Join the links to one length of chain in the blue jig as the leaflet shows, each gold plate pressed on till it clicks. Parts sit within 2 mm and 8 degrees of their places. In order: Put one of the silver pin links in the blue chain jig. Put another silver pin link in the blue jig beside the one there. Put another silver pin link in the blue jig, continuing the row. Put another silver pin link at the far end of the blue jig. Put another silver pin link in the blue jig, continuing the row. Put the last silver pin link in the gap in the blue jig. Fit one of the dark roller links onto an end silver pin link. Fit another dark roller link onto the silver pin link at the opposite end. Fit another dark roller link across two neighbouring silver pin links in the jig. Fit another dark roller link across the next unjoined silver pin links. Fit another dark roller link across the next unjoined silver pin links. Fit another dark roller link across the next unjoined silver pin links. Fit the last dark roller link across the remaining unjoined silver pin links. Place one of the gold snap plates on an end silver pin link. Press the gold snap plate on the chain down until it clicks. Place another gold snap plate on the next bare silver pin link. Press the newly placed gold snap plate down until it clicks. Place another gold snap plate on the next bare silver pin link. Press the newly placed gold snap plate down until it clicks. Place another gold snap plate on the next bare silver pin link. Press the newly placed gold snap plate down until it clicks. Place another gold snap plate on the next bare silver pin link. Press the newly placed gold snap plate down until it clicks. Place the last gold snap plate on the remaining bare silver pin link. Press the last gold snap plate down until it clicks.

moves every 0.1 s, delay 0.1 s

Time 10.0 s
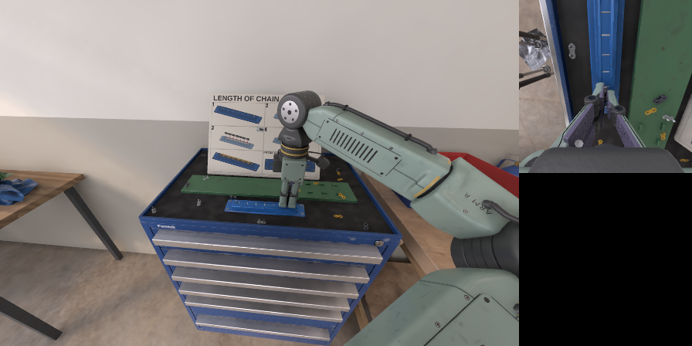C532 R523578343499600500509500600006e580545278 E501532

R500500500500500501540
R500500500500500500540
R500500501500500500540
R500500500500500500540
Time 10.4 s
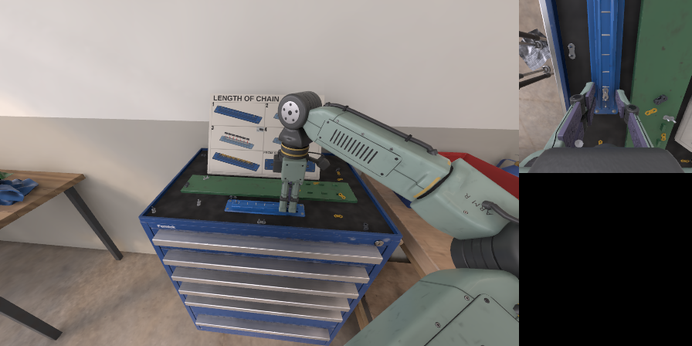C532 R523578343499600500509500600039e580545278 E501532

R500500500500500500533
hold
hold
hold
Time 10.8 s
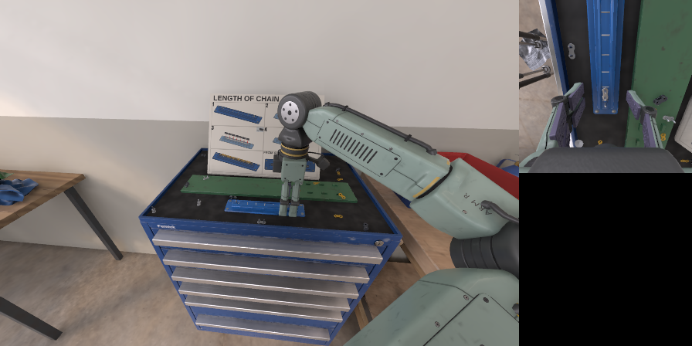C532 R522578343498600500509500600075e580545278 E501532

hold
R500498500
R500494500
R496490494500496500500
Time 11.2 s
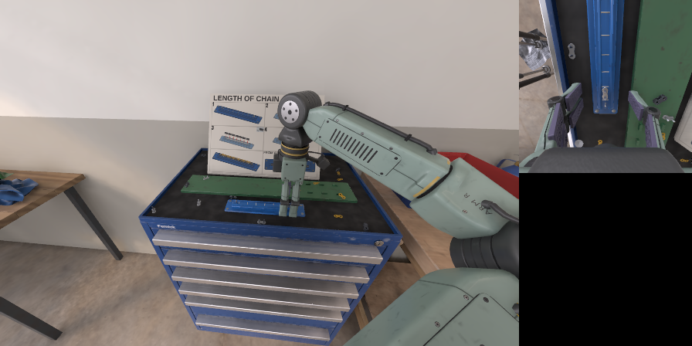C532 R522577343498600500509500600076e580545278 E501532

R489488485500489500500
R481491474500481500500e500498498
R475497465500474499500e501502499
R474502463500473499500e502506502
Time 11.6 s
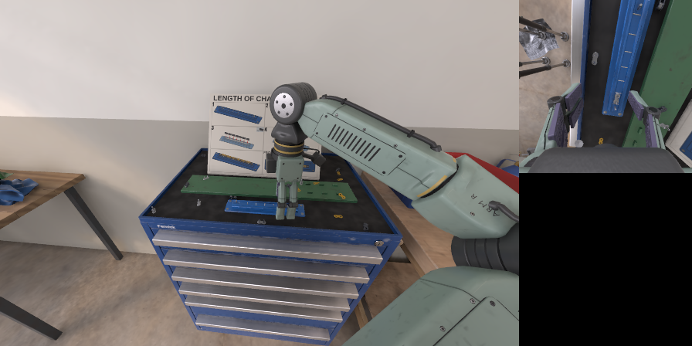C532 R517573335499600500489500599076e580544278 E501532

R476506467500475499500e502508505
R482508474500481500500e501507504
R488509484499488500500e501501499
R494508492499494500500e500496495
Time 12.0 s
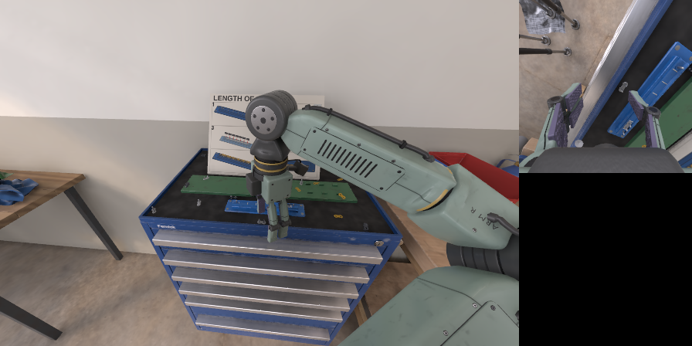C532 R508576322500600501458499591076e581547279 E501532

R498505497e500493493
Re500493493
hold
hold
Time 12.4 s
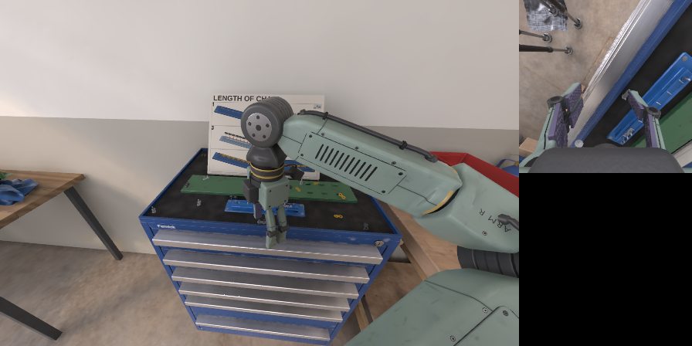C532 R507577321501600500455500589076e581544277 E501532

R500501501
R499502501
R499505500
R500508500
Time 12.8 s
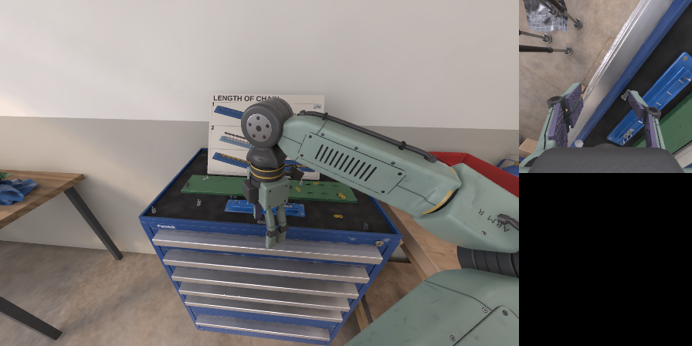C532 R507578321500600500455500589076e581544277 E501532

R501507500
R500504500
R500502500
R501501501
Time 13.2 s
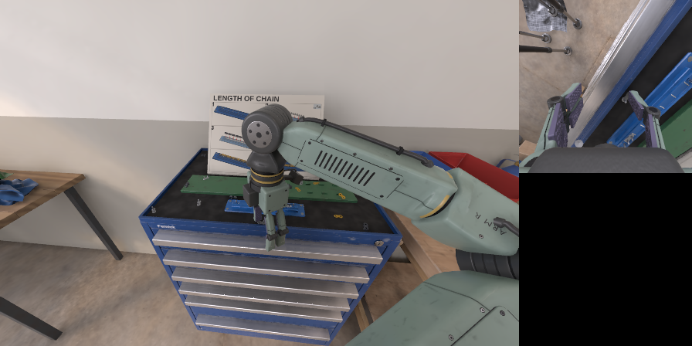C532 R507580321500600500455500589076e581545277 E501532

R503501502
R504501502
R505501502
R505501502
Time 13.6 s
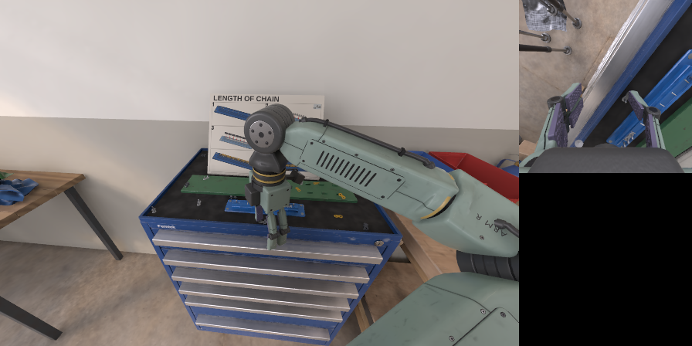C532 R508580321500600501455500589076e582546277 E501532

R504501502
R504501502
R505501502
R505501502
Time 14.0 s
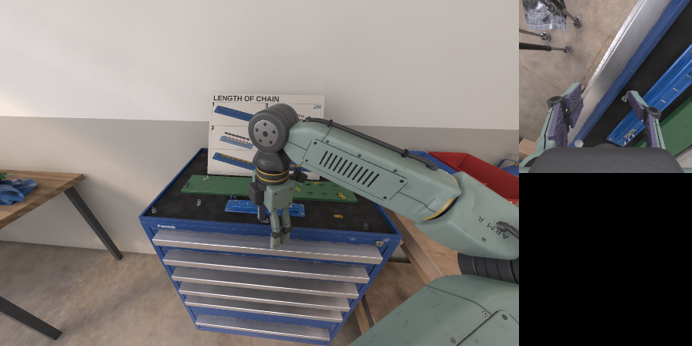C532 R510580322500600501455500589076e582547276 E501532

R505501503e501500497
R504501503e501500498
R504501502e501501499
R505501502e501501498
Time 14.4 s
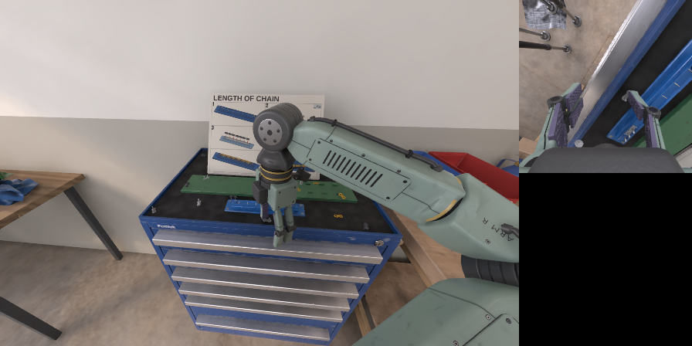C532 R511580323500600501455500589076e583547275 E501532

R505501502e501501498
R504501502e501501499
R503501502e501501500
hold
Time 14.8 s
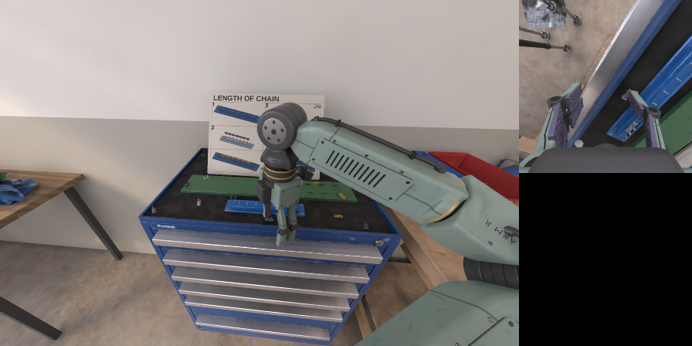C532 R513580324500600501455500589076e583548274 E501532

hold
hold
R500497500499500500460
R500494501499501500460
R498491506500510500460
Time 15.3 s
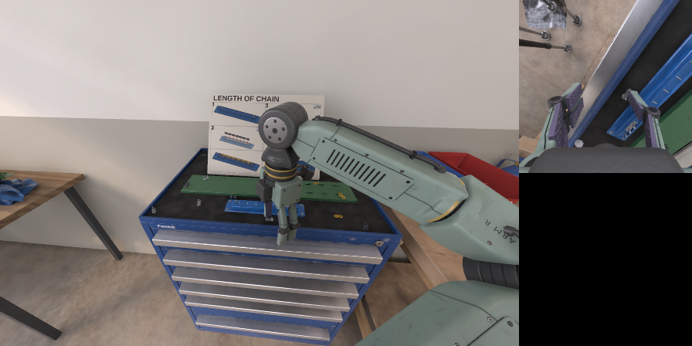C532 R513580324500600500455500589073e583548275 E501532

R495491511500521500460e491480500
R494494513500526500460e490476497
R494498514500527500460e490479498
R495500513500525500465e491483500
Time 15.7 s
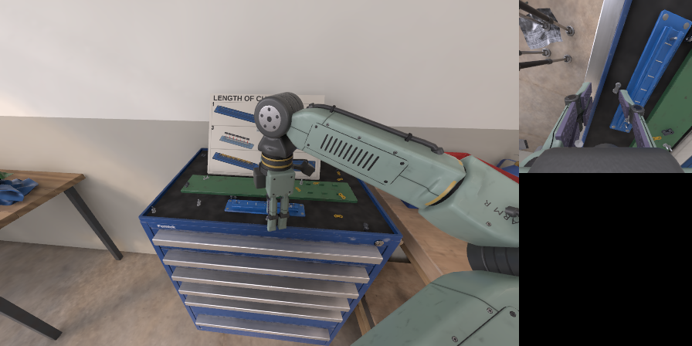C532 R512577329500600500483500599041e580541275 E501532

R496501511501521500500e495494505
R497501508501515500500e498503509
R498502505500509500500e500507509
R499502502500504500500
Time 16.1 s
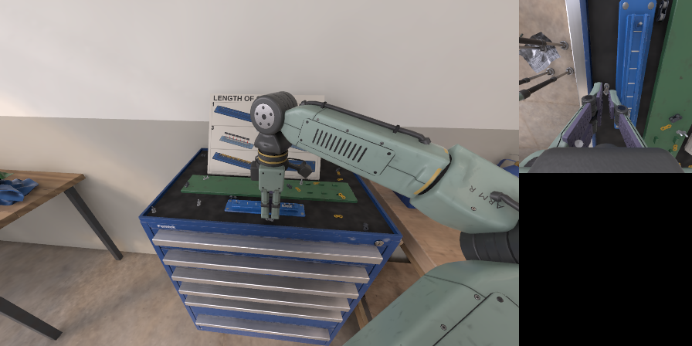C532 R510577333500600500511500599010e577538277 E501532

R500502501500502500500
R500501500
hold
hold
R500501500500501500500
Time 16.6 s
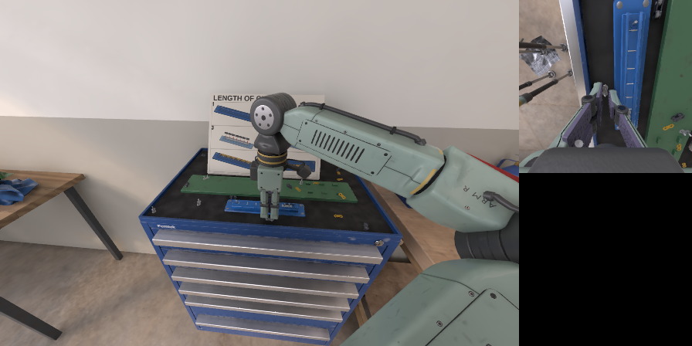C532 R510578333500600500514500599010e577538278 E501532

R500502500500502500500
R500505500
R500507500
R500506500
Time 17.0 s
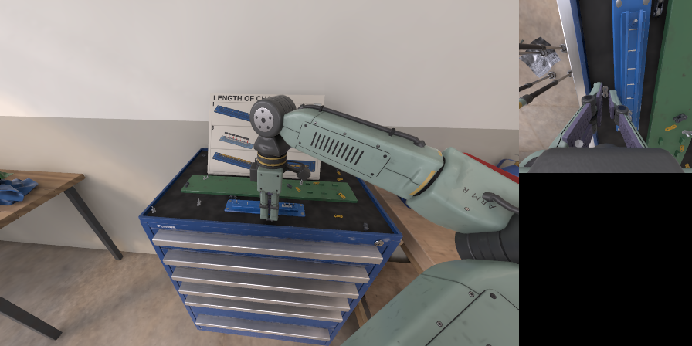C532 R510579333500600500516500599010e578539278 E501532

R500504500
hold
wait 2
R500500500500500500490
hold
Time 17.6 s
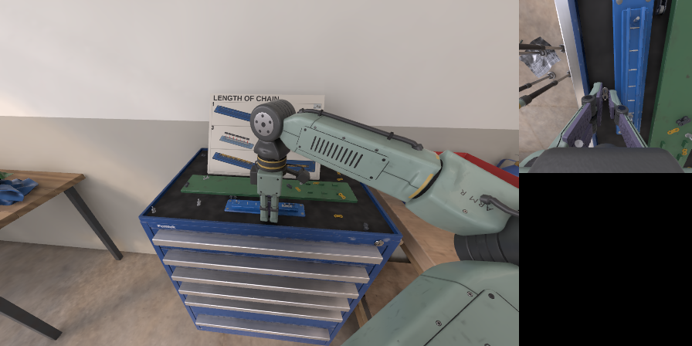C532 R510581333500600500516500599010e578540278 E501532

hold
hold
hold
hold
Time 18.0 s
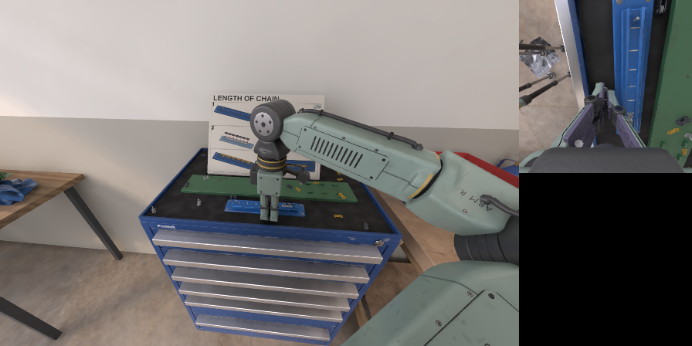C532 R510581333500600500516500599004e578540278 E501532

hold
hold
R501497500
R501491500
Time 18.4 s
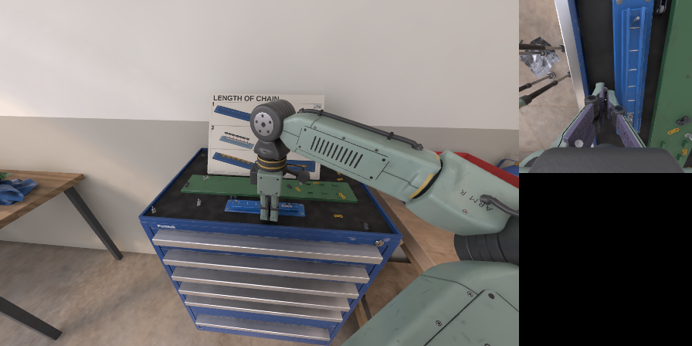C532 R510581333500600500516500599003e578540278 E501532

R505486507500499500500
R512484520500496500500
R515488525500495500500e496500509
R512495520500496500500e497500506
